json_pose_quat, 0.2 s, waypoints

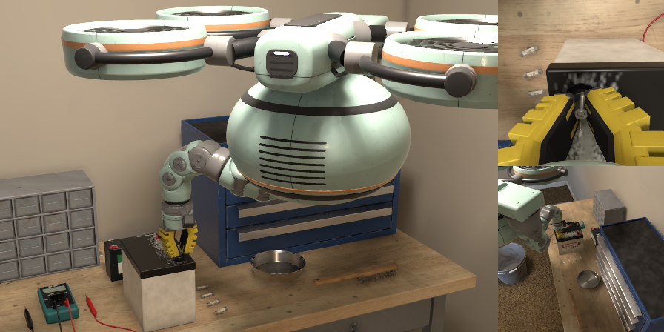R 116 354 1084, 1 -1 -100, -79 61 -1, 5. Camera -1219 -326 1754, 89 34 -30, 35 -93 0
{"arm": {"position": [0.116, 0.354, 1.084], "rotation": [0.001, -0.441, 0.898, -0.004], "gripper": 0.005}}

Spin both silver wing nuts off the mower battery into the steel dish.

{"arm": {"position": [0.116, 0.355, 1.084], "rotation": [0.000, -0.573, 0.819, -0.003], "gripper": 0.000}}
